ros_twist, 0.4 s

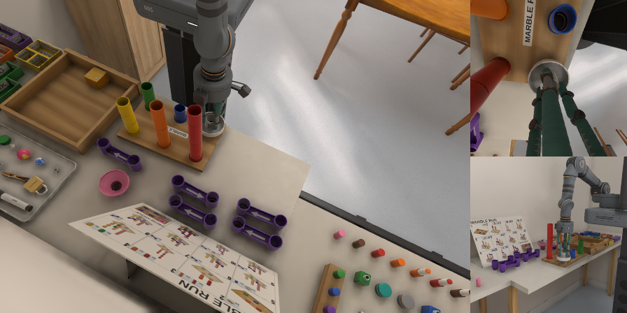R 254 205 76, 0 1 -100, -61 -79 -1, 34. Base. Camera 747 394 791, -49 -9 -87, -36 93 11

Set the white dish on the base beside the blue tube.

twist: {linear: {x: -0.002, y: -0.003, z: -0.023}, angular: {x: 0.00, y: 0.00, z: 0.00}}
gripper: {position: 0.029}
cmd_vel: {linear: {x: 0.000, y: 0.000}, angular: {z: 0.000}}
